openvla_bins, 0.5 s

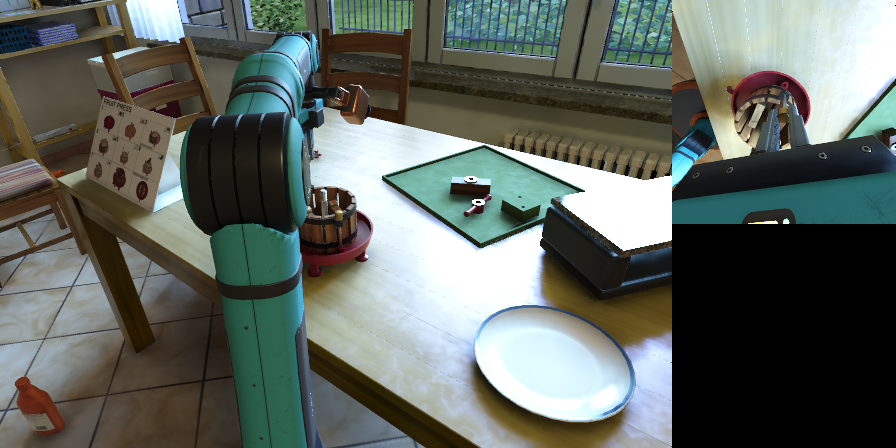R -66 -153 1061, 7 85 53, 44 -50 75, 14. Camera 1431, -6 -84 -54

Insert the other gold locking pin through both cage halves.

130 160 147 128 128 128 16
